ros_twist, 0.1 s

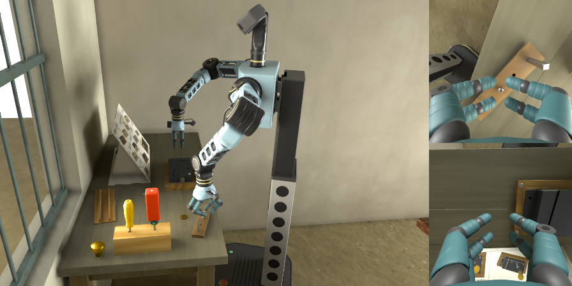R 444 -98 100, 1 -1 -100, -34 94 -1, 28, tips 19 -22 131, 19 22 131, -19 22 131, -19 -22 131. L 173 399 42, -6 6 -100, 72 70 0, 12, tips 19 14 109, 19 -14 109, -19 -14 109, -19 14 109. Base. Camera -80 1470 830, 19 -90 -40, -98 -22 2

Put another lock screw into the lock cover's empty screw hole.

right_twist: {linear: {x: 0.000, y: 0.000, z: 0.000}, angular: {x: 0.00, y: 0.00, z: 0.00}}
right_gripper: {position: 0.028}
right_thumb: {thumb_x: 0.000, thumb_y: 0.000, thumb_z: 0.000}
right_index: {index_x: 0.000, index_y: 0.000, index_z: 0.000}
right_middle: {middle_x: 0.000, middle_y: 0.000, middle_z: 0.000}
right_ring: {ring_x: 0.000, ring_y: 0.000, ring_z: 0.000}
left_twist: {linear: {x: 0.001, y: 0.000, z: -0.018}, angular: {x: 0.00, y: 0.00, z: 0.00}}
left_gripper: {position: 0.011}
left_thumb: {thumb_x: 0.000, thumb_y: 0.000, thumb_z: 0.000}
left_index: {index_x: 0.000, index_y: 0.000, index_z: 0.000}
left_middle: {middle_x: 0.000, middle_y: 0.000, middle_z: 0.000}
left_ring: {ring_x: 0.000, ring_y: 0.000, ring_z: 0.000}
cmd_vel: {linear: {x: 0.000, y: 0.000}, angular: {z: 0.00}}
